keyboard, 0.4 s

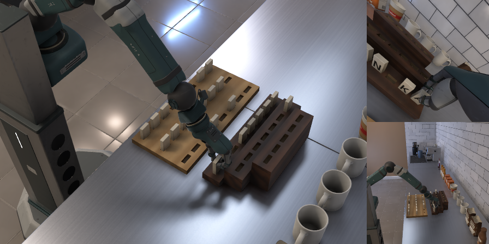R 72 1161 843, -1 100 1, 79 1 -61, 7, tips 15 35 124, 24 56 126, 6 57 125. Base. Camera 2099, -2 76 65, 100 2 0

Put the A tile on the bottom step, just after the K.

> f4 x7
